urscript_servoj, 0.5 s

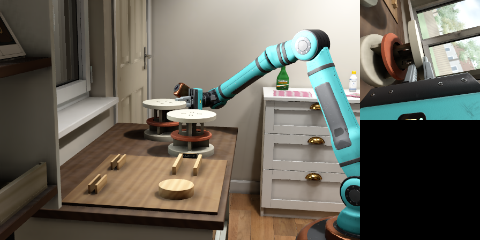R joints 20 21 103 -85 -84 145, 864 -51 145, 47 88 1, -1 -1 100, 16. Camera -46 1871 515, 42 -89 -21, -90 -43 1
servoj([0.3415, 0.3734, 1.7918, -1.4795, -1.4595, 2.5373])
rq_move(218)

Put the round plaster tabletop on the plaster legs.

servoj([0.3440, 0.3719, 1.7896, -1.4913, -1.4547, 2.5404])
rq_move(186)
